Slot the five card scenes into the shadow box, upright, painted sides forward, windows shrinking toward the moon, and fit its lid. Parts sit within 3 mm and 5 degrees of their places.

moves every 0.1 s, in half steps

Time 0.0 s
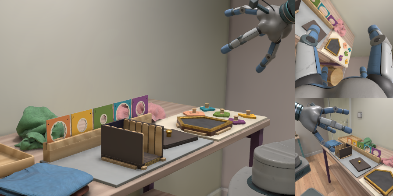C512 R571531609447550569569479569160t500407658i593500658m500593658r407500658e594503501

Rt500501500i499500500m500499500r501500500
R490504500498498496500t500512500i488500500m500488500r512500500
R474510501495496489500
R456518503494494481500t500511499i489500499m500489499r511500499
R440526504492490474500t500511499i490500499m500490499r510500499
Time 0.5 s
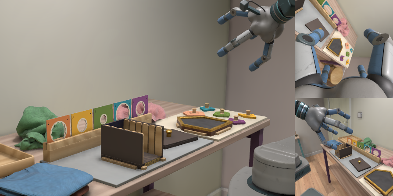C512 R567534609449555566566475571143t500419658i581500658m500581658r419500658e593504501

R432530505488488472500t500512500i489500500m500489500r511500500
R428532504488488472500t500512500i488500500m500488500r512500500
R428532504488486472500t500513500i488500500m500488500r512500500
R427530501487486471500t500512500i488500500m500488500r512500500
R428530504487486471500t500512500i488500500m500488500r512500500
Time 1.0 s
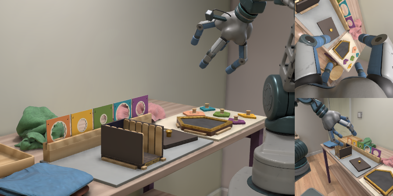C512 R547543610460576552547468582103t500440657i563500658m500563658r437500658e589505508

R426532503487484473500t500512500i488500500m500488500r512500500
R429532503486484475500t500512500i488500500m500488500r512500500
R433530503488484476500t500512500i488500500m500488500r512500500
R446524503490486480500t500512500i488500500m500488500r512500500
R462516502492490487500t500512500i488500500m500488500r512500500
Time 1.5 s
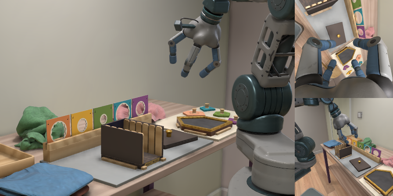C512 R530551611471588538529470591067t500459657i545500658m500545658r455500658e579500520

R479508502496496492500t500512500i487500500m500488500r512500500
Rt500512500i487500500m500487500r513500500
Rt500510500i487500500m500487500r513500500
Rt500505500i489500500m500488500r512500500
Rt500503500i494500500m500494500r506500500
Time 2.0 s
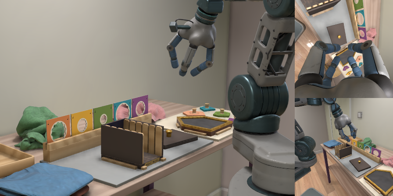C512 R529552611473589536527471592034t500474658i527500658m500527658r473500658e577499522

Rt500503499i497500499m500497499r503500499 B501500500
Rt500508497i490500496m500490496r510500496 B510500500
Rt500501500i498500500m500498500r502500500 B525500500
Rt500498501 B538500500
B542500500
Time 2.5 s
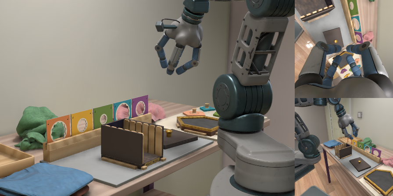C512 R517552613473589536527471592027t500477657i523500657m500523657r477500657e568499524

B537500500
Ri501500500m500501500r499500500 B523500500
hold
hold
hold
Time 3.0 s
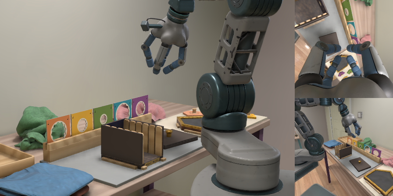C512 R509552615473589536527471592029t500476657i524500657m500524657r476500657e558499527

hold
hold
hold
R483508500496496495500
R464516501493492490500
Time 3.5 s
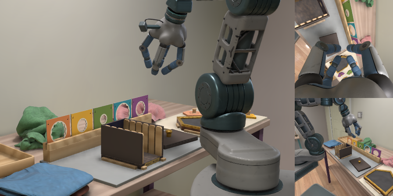C512 R507553615474590534525472593029t500476657i524500657m500524657r476500657e557498528

R445524504487486483500
R435528505485482479500
R428532504484482478500
R426534503483480480500
R426534503483480480500
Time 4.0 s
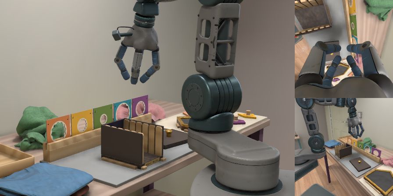C512 R490561616487598517505484599030t500476657i524500657m500524657r476500657e542494544

R426534503481480481500
R428532504483480483500
R436528506483482485500
R452522502487486491500
R467516501490490493500
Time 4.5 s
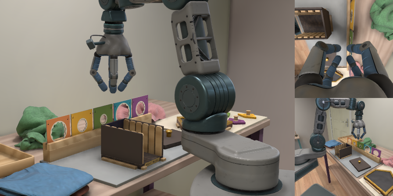C512 R474568616499600501488499599030t500476657i524500657m500524657r476500657e523497560

R484506501
R494502501
hold
hold
R487518511t500501500i499500500m500499500r501500500
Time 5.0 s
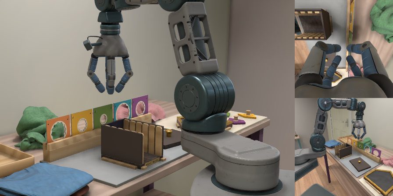C512 R472569616500600500487500599029t500476657i524500657m500524657r476500657e520498562

R475538521t500504499i494500498m500494498r506500498
R471550523t500504500i496500500m500496500r504500500
R478548516t500502499i497500499m500497499r503500499
R489544509t500501501i500500501m500500501r500500501
R496538502t500502499i497500499m500497499r503500499
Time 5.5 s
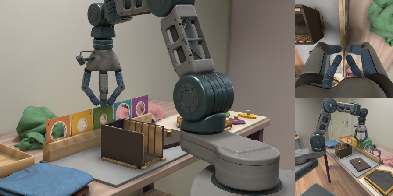C512 R467581621500600500487500599022t500479657i520500657m500520657r480500657e514502568

R500526500t500503501i497500501m500497501r503500501
R500512500t500504501i497500501m500497501r503500501
R500504500t500504501i497500501m500497501r503500501
Rt500505500i495500500m500495500r505500500
Rt500506500i495500500m500495500r505500500
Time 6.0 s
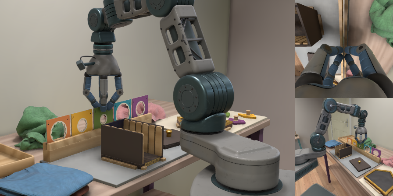C512 R467584620500600500487500599012t500485658i516500658m500516658r484500658e514502568

Rt500506500i495500500m500495500r505500500
R500496500t500501500i499500500m500499500r505500500
R502478501t500503498i496500498m500496498r504500498
R503456500t500506496i491500495m500491495r508500495
R506438495t500508496i489500494m500489494r509500494
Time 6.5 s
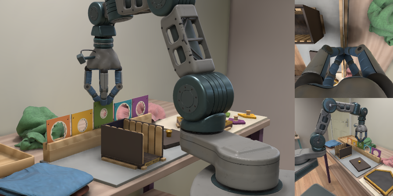C512 R467578620500600500487500599005t500488658i513500657m500513657r488500657e514501567

R513430485i490500495m500490495
R527432466t500506497
R538440444m500491496r508500496
R540462421e556476440
R538484407
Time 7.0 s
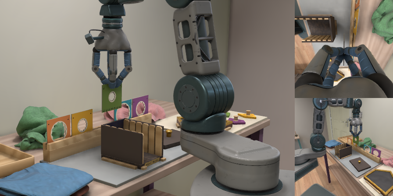C512 R475564607499600501487499599005t500489658i513500657m500512657r488500657e524496556

R537498405
R530504411
R522506429
R515506452
R509504474
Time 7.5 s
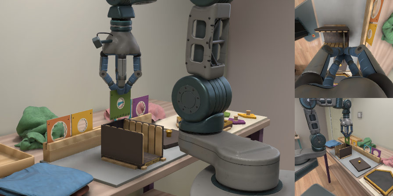C512 R482564589499600501487499599005t500489658i513500657m500512657r488500657e536494542

hold
hold
hold
hold
hold
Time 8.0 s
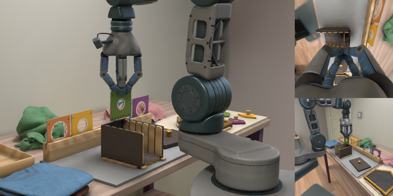C512 R482565588500600500487500599004t500489657i512500657m500512657r488500657e537494541

hold
R498512499501498498500
R498526499502496497500
R498530499
R500530500
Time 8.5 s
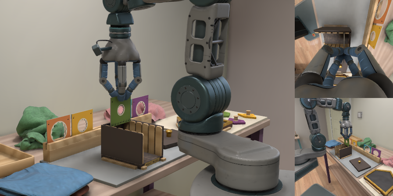C512 R482569588501600501485499599004t500489657i512500657m500512657r488500657e536494541

R500542500
R500556500
R501564498500498500500
R501564498t500504498i494500497m500494497r506500497
R501552498t500501499i498500499m500498499r502500499
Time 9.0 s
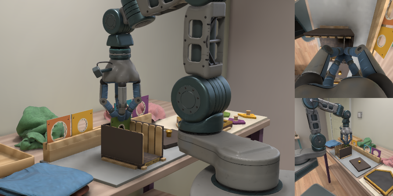C512 R482585588502600501484500599004t500488658i512500657m500512657r488500657e533494544

R501538498t500499500i501500500m500501500r499500500
R500518500t500497500i503500500m500503500r497500500
R500506500t500495500i505500500m500505500r495500500
Rt500493500i507500500m500507500r493500500
Rt500495500m500505500
